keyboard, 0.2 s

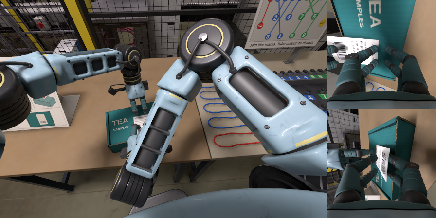R -68 450 227, -1 55 83, 17 82 -54, 17, tips 19 -16 131, 19 18 132, -19 16 131, -19 -16 131. L -96 469 333, 7 97 -24, -29 25 92, 12, tips 19 14 131, 19 -14 131, -19 -14 131, -19 14 131. Base. Camera 564, 0 81 59, 100 0 0

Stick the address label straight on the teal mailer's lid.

R> w2 L> r13 s1 k1 z12
